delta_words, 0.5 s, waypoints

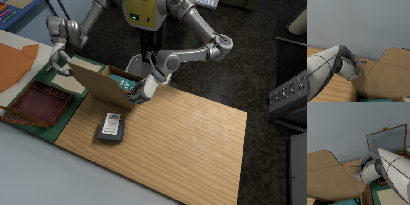R -412 583 441, 58 64 -49, -65 0 -76, 0, tips 17 43 133, 24 58 134, 7 61 134, -11 63 131. L -103 583 314, -77 64 5, 7 0 100, 1, tips 18 -44 133, 25 -60 134, 7 -63 135, -11 -65 132. Base. Camera 812, 1 90 43, 100 -1 0

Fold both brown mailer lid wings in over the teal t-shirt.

R right 6 away 7 cw 7 close 1t500507498i499498499m500498499r500498500 L right 1 away 9 ccw 7 close 1t500494498i499503499m500503499r500501500 B500500500
